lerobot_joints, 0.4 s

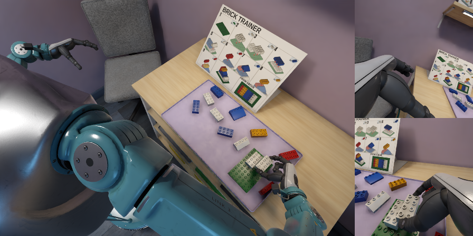R joints -50 74 5 68 12 39 109, 287 -584 60, 29 59 -75, 90 -44 0, 38, tips 16 12 125, 15 84 125, 6 45 63. L joints -14 33 17 119 95 -53 13, 386 232 220, 5 -91 -41, -100 -2 -8, 96, tips 15 12 123, 21 -106 124, 4 -106 125. Torso joints 356. Base. Camera 22 -382 748, 41 24 -88, 41 -91 -5
{"right_j1.pos": -49.6, "right_j2.pos": 73.8, "right_j3.pos": 5.2, "right_j4.pos": 67.8, "right_j5.pos": 11.9, "right_j6.pos": 39.3, "right_j7.pos": 108.6, "right_grip.pos": 39, "right_thumb_x.pos": 16.0, "right_thumb_y.pos": 11.8, "right_thumb_z.pos": 124.6, "right_index_x.pos": 15.1, "right_index_y.pos": 83.7, "right_index_z.pos": 125.2, "right_middle_x.pos": 6.0, "right_middle_y.pos": 45.0, "right_middle_z.pos": 62.9, "left_j1.pos": -14.1, "left_j2.pos": 33.4, "left_j3.pos": 16.7, "left_j4.pos": 119.4, "left_j5.pos": 94.7, "left_j6.pos": -53.4, "left_j7.pos": 13.4, "left_grip.pos": 100, "left_thumb_x.pos": 15.1, "left_thumb_y.pos": 11.9, "left_thumb_z.pos": 123.1, "left_index_x.pos": 21.2, "left_index_y.pos": -105.6, "left_index_z.pos": 124.3, "left_middle_x.pos": 4.1, "left_middle_y.pos": -106.1, "left_middle_z.pos": 125.3, "t1.pos": 356.4, "forward.pos": 0.0, "left.pos": 0.0, "turn_left.pos": 0.0}

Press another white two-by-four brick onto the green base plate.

{"right_j1.pos": -48.0, "right_j2.pos": 73.4, "right_j3.pos": 3.7, "right_j4.pos": 67.2, "right_j5.pos": 11.4, "right_j6.pos": 39.2, "right_j7.pos": 108.4, "right_grip.pos": 23, "right_thumb_x.pos": 17.9, "right_thumb_y.pos": 42.9, "right_thumb_z.pos": 118.5, "right_index_x.pos": 18.1, "right_index_y.pos": 51.7, "right_index_z.pos": 119.1, "right_middle_x.pos": 6.1, "right_middle_y.pos": 45.1, "right_middle_z.pos": 62.9, "left_j1.pos": -14.1, "left_j2.pos": 33.4, "left_j3.pos": 16.7, "left_j4.pos": 119.4, "left_j5.pos": 94.7, "left_j6.pos": -53.4, "left_j7.pos": 13.4, "left_grip.pos": 100, "left_thumb_x.pos": 15.1, "left_thumb_y.pos": 11.9, "left_thumb_z.pos": 123.1, "left_index_x.pos": 21.2, "left_index_y.pos": -105.6, "left_index_z.pos": 124.3, "left_middle_x.pos": 4.1, "left_middle_y.pos": -106.1, "left_middle_z.pos": 125.3, "t1.pos": 356.5, "forward.pos": -0.1, "left.pos": -0.1, "turn_left.pos": 0.0}
